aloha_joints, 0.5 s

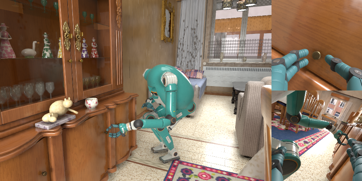R joints -18 10 -16 134 92 -54 -44, 196 0 145, 38 92 -8, 84 -31 44, 126, tips 0 -75 146, 12 74 147, -12 74 147. L joints 41 18 18 97 61 -40 149, 651 260 81, 86 -40 -31, 41 19 89, 35, tips 0 26 145, 12 -26 146, -12 -26 146. Torso joints 147. Camera 918 1566 652, -34 -92 -18, -94 35 0
[0.715, 0.309, 0.321, 1.688, 1.072, -0.694, 2.608, 0.27, 0.000, 0.026, 0.145, 0.012, -0.026, 0.146, -0.012, -0.026, 0.146, -0.321, 0.167, -0.278, 2.335, 1.602, -0.941, -0.759, 1.00, 0.000, -0.075, 0.146, 0.012, 0.074, 0.147, -0.012, 0.074, 0.147, 0.147]

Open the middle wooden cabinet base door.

[0.780, 0.302, 0.304, 1.596, 1.063, -0.666, 2.580, 0.28, 0.000, 0.027, 0.145, 0.012, -0.026, 0.147, -0.012, -0.026, 0.147, -0.319, 0.167, -0.278, 2.333, 1.602, -0.941, -0.758, 1.00, 0.000, -0.075, 0.146, 0.012, 0.074, 0.147, -0.012, 0.074, 0.147, 0.147]
